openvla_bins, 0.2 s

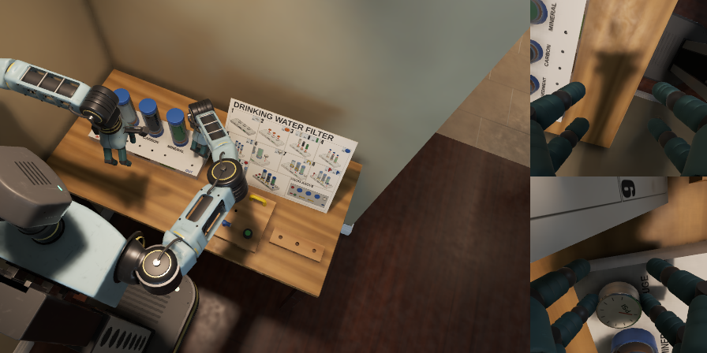R -208 -107 1425, -7 41 91, -50 77 -39, 47, tips 19 -32 131, 19 31 131, -19 26 132, -19 -26 132. L -392 -72 1115, -7 42 91, -4 91 -42, 56, tips 19 36 130, 19 -36 131, -19 -36 131, -19 36 131. Base. Camera 1322, 8 -41 -91

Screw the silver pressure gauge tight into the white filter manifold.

126 130 127 124 142 157 108 128 128 128 128 128 128 128 128 128 128 128 128 128 128 128 128 128 128 128 128 128 128 128 128 128 128 128 128 128 128 128 128 128 128
